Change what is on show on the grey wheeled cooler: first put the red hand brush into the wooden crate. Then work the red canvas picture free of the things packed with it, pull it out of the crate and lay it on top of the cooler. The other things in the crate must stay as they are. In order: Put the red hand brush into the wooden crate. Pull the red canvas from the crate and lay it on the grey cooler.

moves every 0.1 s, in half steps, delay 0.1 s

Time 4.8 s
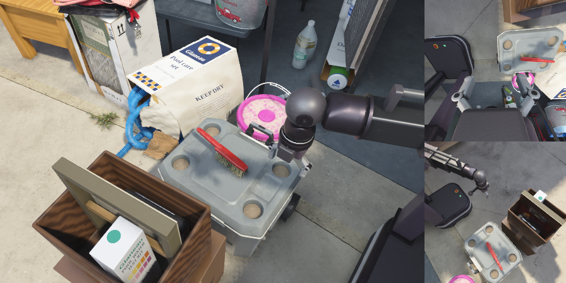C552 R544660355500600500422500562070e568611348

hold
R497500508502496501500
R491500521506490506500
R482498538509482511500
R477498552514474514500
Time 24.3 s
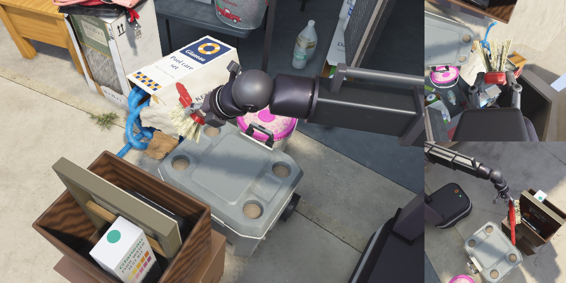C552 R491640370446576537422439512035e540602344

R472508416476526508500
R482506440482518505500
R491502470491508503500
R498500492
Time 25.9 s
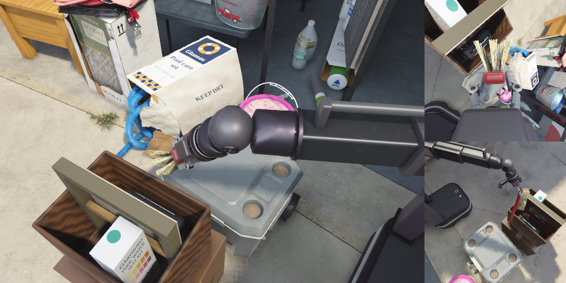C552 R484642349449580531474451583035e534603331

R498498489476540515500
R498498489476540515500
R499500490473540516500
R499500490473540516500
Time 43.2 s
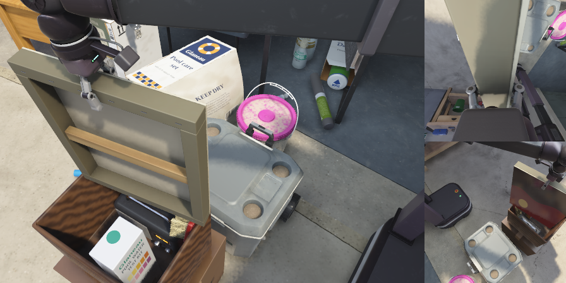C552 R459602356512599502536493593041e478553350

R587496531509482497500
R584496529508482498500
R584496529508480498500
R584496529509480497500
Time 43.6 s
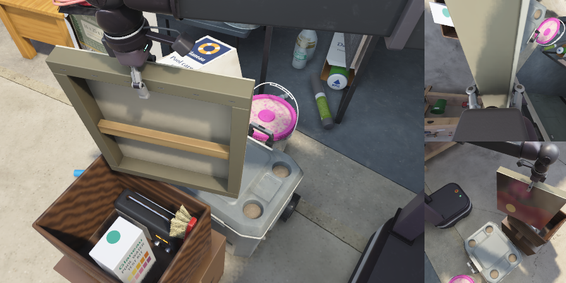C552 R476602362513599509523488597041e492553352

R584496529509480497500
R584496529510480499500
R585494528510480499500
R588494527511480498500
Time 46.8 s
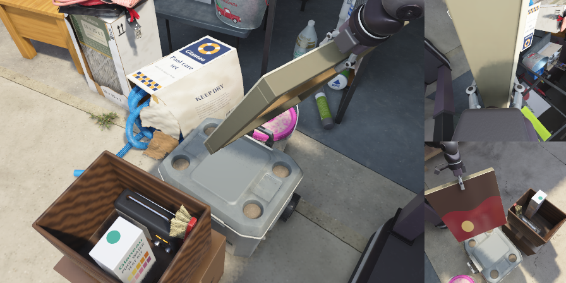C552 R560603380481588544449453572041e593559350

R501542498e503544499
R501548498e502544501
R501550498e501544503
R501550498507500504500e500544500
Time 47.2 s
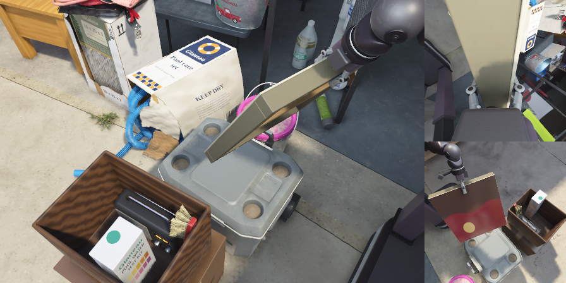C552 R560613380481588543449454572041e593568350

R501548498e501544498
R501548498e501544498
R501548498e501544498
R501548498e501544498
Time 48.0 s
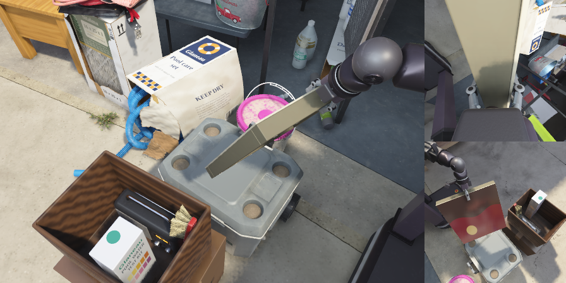C552 R560633380481588543449454572041e593588350

R501548498e502544497
R501548498e501544498
R501548498e501544498
R501550498e501544498
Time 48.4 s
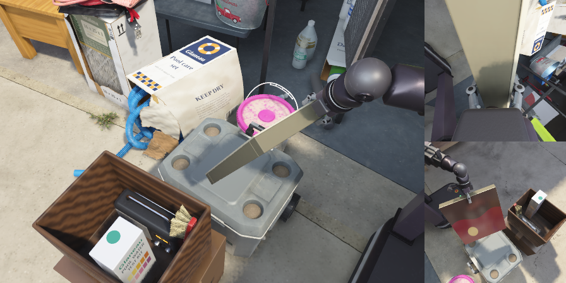C552 R560643380481588543449454572041e593598350

R501550498e500544500
R501546498e501544498
R501548498e501544498
R501548498e501544498
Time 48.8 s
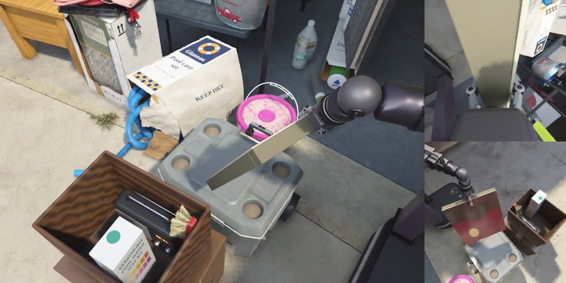C552 R560652380481588543449454572041e593608350

R501548498e501544498
R501548498e501544498
R501548498e501544498
R501550498e500544500
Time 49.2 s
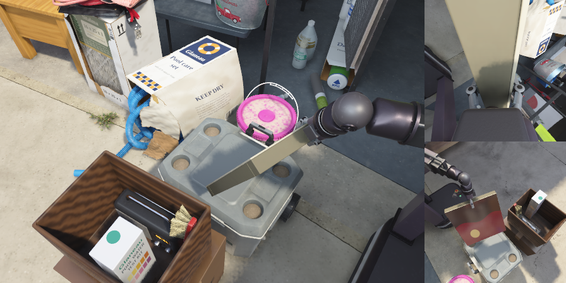C552 R560663380481588543449454572041e593618350

R500548500e501544498
R500548500e501544498
R501548498e501544498
R501548498e502544497
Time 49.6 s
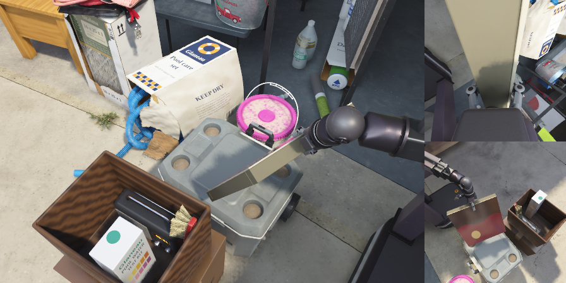C552 R560673380481588543449454572041e592628350

R501548498e501544498
R501548498e501544498
R501548498e501544498
R501548498e501544498
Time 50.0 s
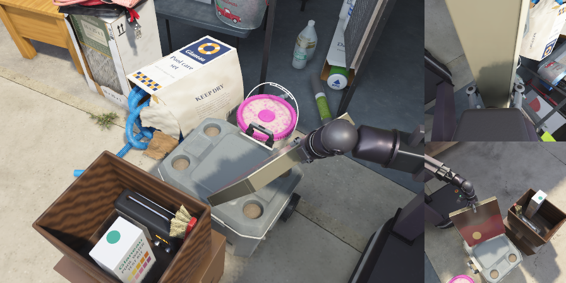C552 R560684380481588543449454572041e593641350

R501546498e502544497
R501540498e503544495
R501532498e503540495
R501522498e502530497
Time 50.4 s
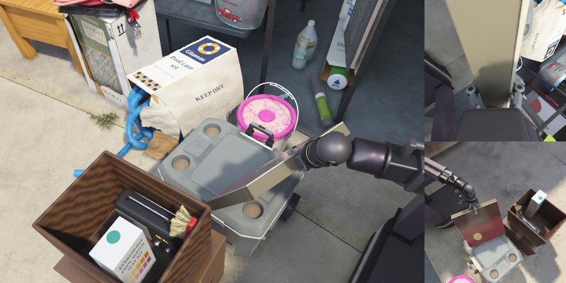C552 R560692380481588544449453572041e593648350

R501514498e501518498
R500506500e499512502
hold
hold
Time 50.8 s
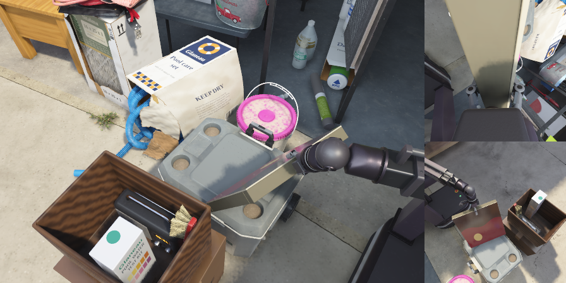C552 R560696380480587545449452571041e593653350

R501496498
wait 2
R500492500508500506500
R502486501513500509500
R502478501520500513500
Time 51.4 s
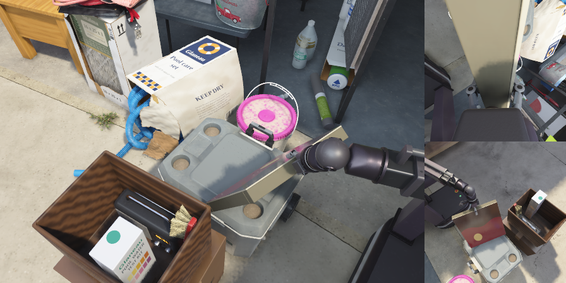C552 R560695380480587546449451571041e593653349

R500472500525500517500
R500474500522500517500
R501478498517498514500
R501484498512498508500
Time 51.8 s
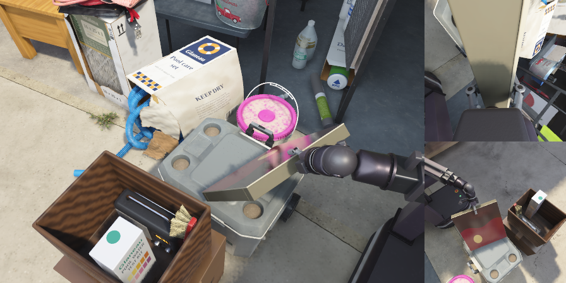C552 R560691380472578556455438564042e598653345

hold
hold
hold
hold
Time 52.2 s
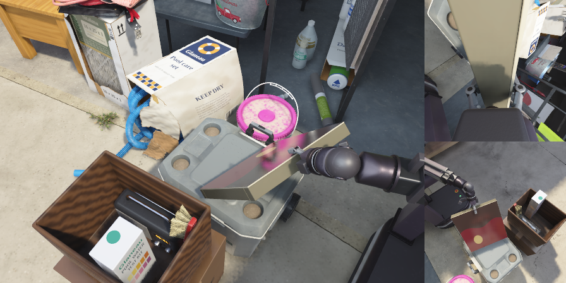C552 R560691380471576558455436562043e598653345

R503492499507500504500
hold
hold
hold
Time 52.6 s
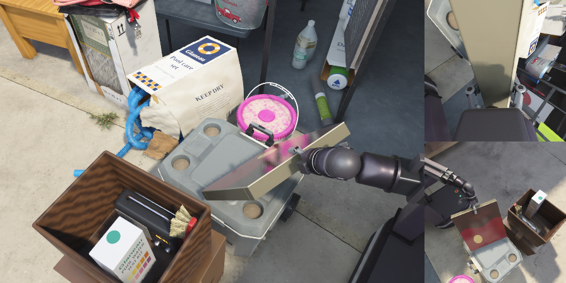C552 R560691380471576558455436562043e598653344

R500496500
R500510500e501514498
R501526498e501532498
R501540498e501542498
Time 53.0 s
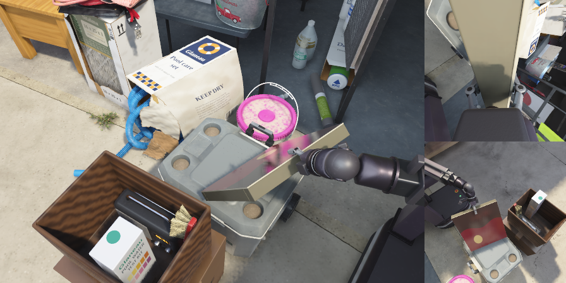C552 R560693380471576558455436562043e598655345

R501546498e500546500
R501546498e500544500
R503540499e502544497
R499530502e501534498
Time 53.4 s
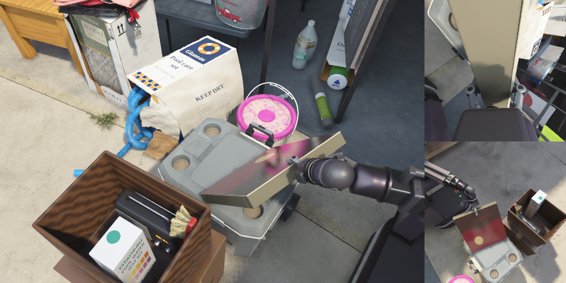C552 R560703380471575559455435561042e598665344

hold
hold
R499498502
hold
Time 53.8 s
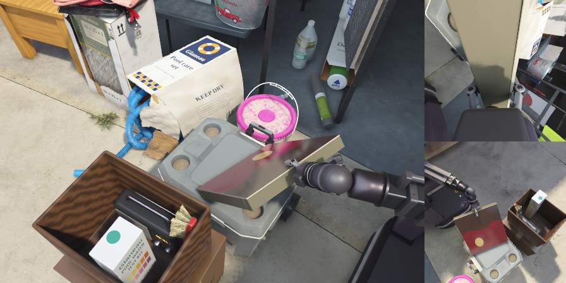C552 R560706380470575559456434561041e598669344

hold
R500494500505500503500
R500488500510502507500
R499478502516502513500
R500472500519500515500
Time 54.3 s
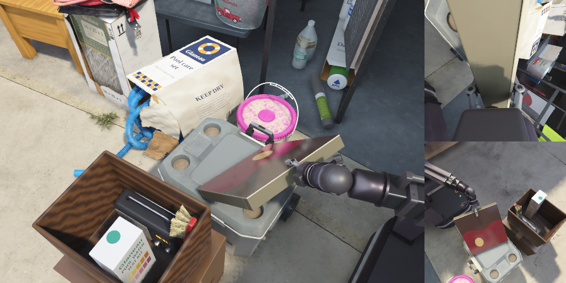C552 R560705380470574561457433560042e599669344

R501472498517500514490
R498478499512500508460
R498482499507500504490
R501484498508500506490
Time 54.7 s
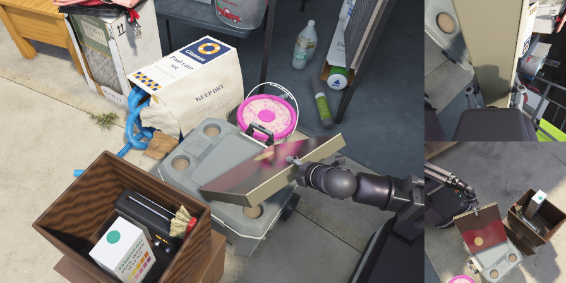C552 R560702380466567566461426555045e600669342

R503488499508500506490
R501490498508498506500
hold
R501490498508500506500
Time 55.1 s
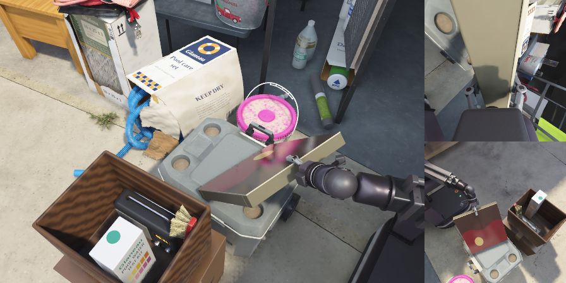C552 R560701380465566566461425554045e601669341

hold
hold
hold
R502494501
R500504500e500506500
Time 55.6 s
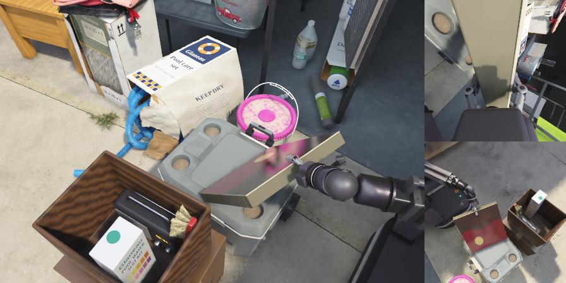C552 R560701380464564568462424552046e601669341

R501520498e500522500
R500538500e500538500
R498552503e497544505
R498554503e493546507
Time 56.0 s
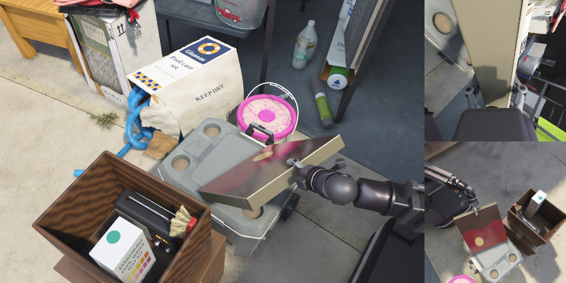C552 R560707380464564568463423552044e602677340

R499552502502500501490e494544506
R498544503503500502490e496544502
R499530502503502502490e495530504
R499512502502502501490e495510504
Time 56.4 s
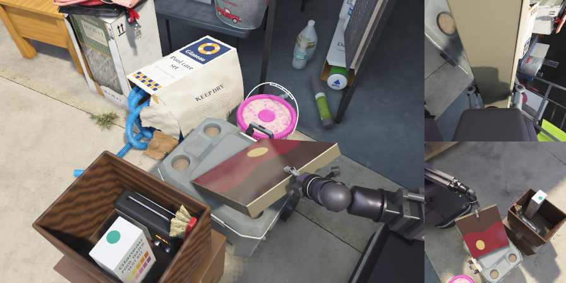C552 R560715380464563568463423552041e602684340

R499500502500500500490e494496506
Re496494507
hold
hold
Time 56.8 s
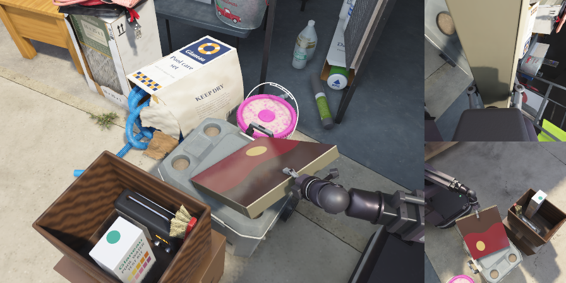C552 R560717380464563568463423552041e602686341

R500492500505500503500
R500484500510500507500
R499472502517500514500
R500462500522500517500
R501462498521500516490
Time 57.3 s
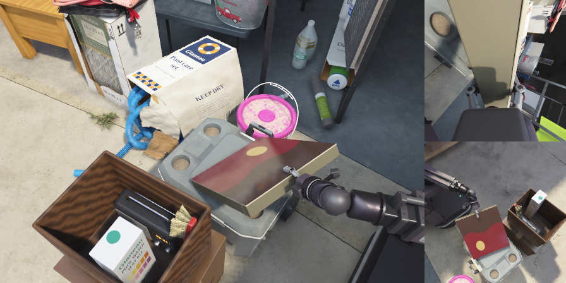C552 R560715381461557572467418547043e602686340

R501468498517500511490
R498478499512500508490
R499484497508500506490
R501488498505500503490
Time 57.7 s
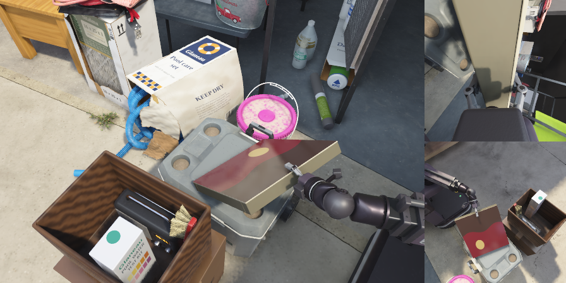C552 R559711381458550576471413541047e604686338

hold
hold
R501494498505500503500
hold
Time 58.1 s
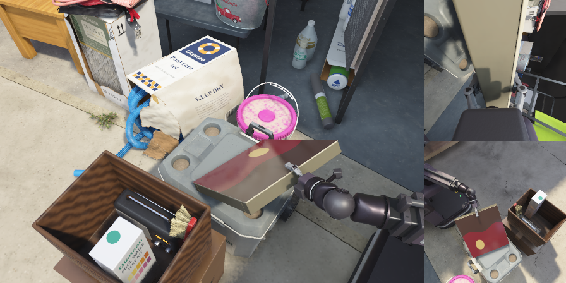C552 R560711381458549576471413541047e604686337

R500492500
hold
R500492500
R500500500
R500516500e500518500
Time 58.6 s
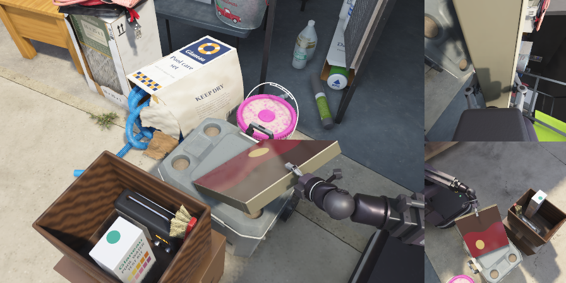C552 R560711381458549576472413540047e604687337

R500534500e500536500
R499550502e498544503
R499560502e497546505
R499558502e497544505
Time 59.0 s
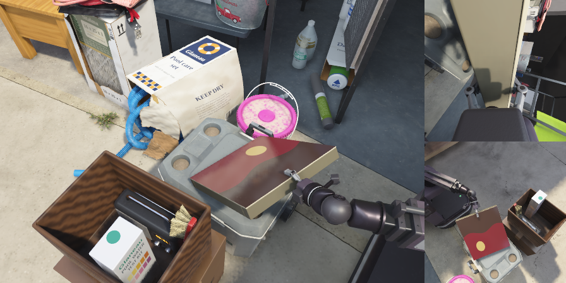C552 R560719381458549576472413540044e604694337

R500554500503500502490e498544503
R500552500505500503490e499544502
R500544500505500503490e499544502
R499530502505500503490e500532500
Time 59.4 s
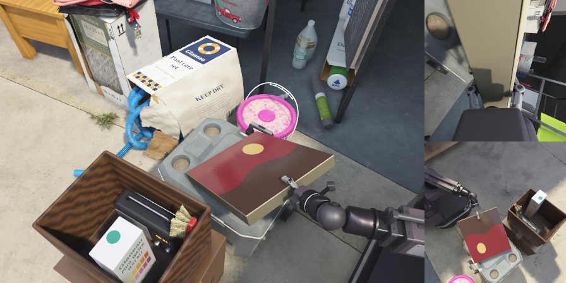C552 R560729380458549576471413540041e604704337

Re496514502
hold
hold
hold
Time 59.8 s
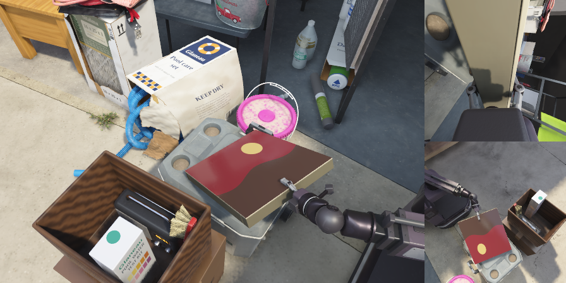C552 R560732381457548577472412539041e605709337

hold
R500490500505500503500
R499480502510500507500
R499464502520500513500
R500452500525500517500
R501452498525500517490
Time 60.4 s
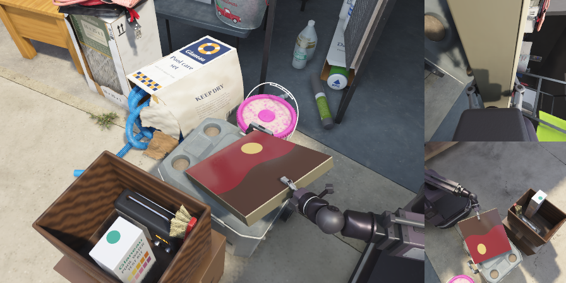C552 R559728381456540580476409533044e606709336

R500462500520500513490
R501474498513500509490
R501482498508500506490
R501486498507500504490
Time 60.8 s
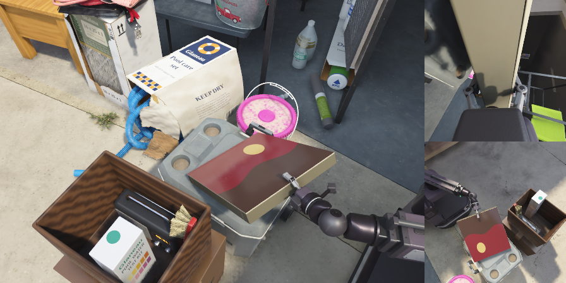C552 R559724381454531583482405525047e606709335

R500488500
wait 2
R500492500
R500496500
R500506500
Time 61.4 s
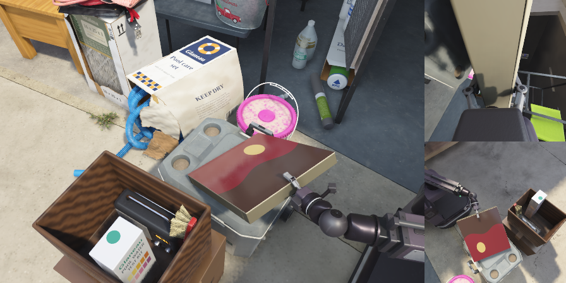C552 R559723381453530583482405525047e606709335

R501516498e502520501
R500528500e502528501
R499540502e501538503
R499548502e499544502
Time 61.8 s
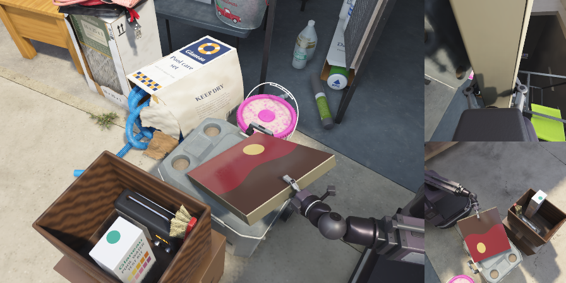C552 R560727381453529584483404523046e607713335

R500556500e499544502
R500558500e498544503
R499556502503500502490e498544503
R499556502505500503490e498544503
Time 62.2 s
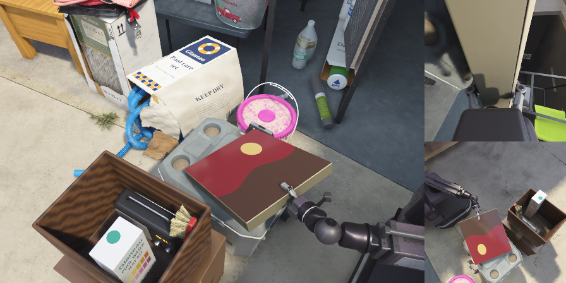C552 R560738381453530583482405525042e607723335

R499554502505500503490e499544502
R500556500505500503490e499544502
R500556500e499544502
R500556500e499544502
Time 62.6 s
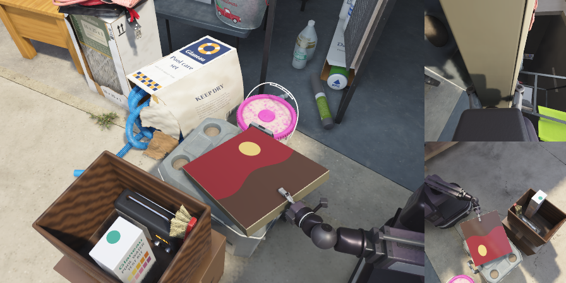C552 R559748381453531583482405525041e606733335

R499558502e498544503
R499558502e498544503
R500566500e497544505
R500566500e497544505
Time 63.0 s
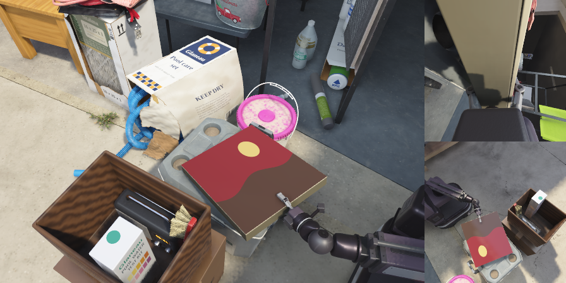C552 R559757381453527584484404522042e607743335

R499566502498500499490e497544505
R500568500499500497490e497544505
R500568500499500497490e497544505
R500566500499500497490e497544505
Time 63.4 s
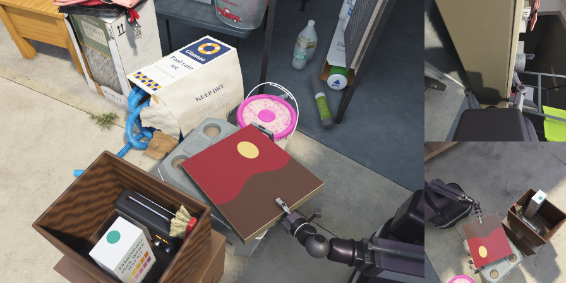C552 R559767381453527584484404522046e607753335

R500566500499500497490e495544504
R500562500499500497490e496544502
R500554500e496540502
R499542502
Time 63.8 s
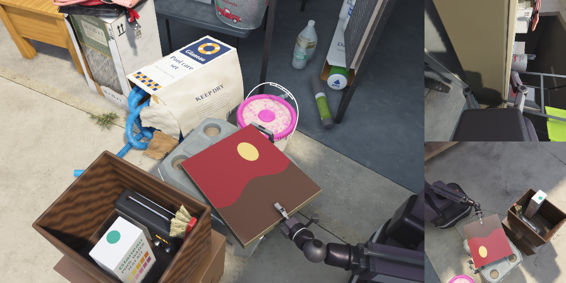C552 R559777381451525584486403521049e607766334

R499530502
Re492492504
Re492488504
Re492488504
Re492490504
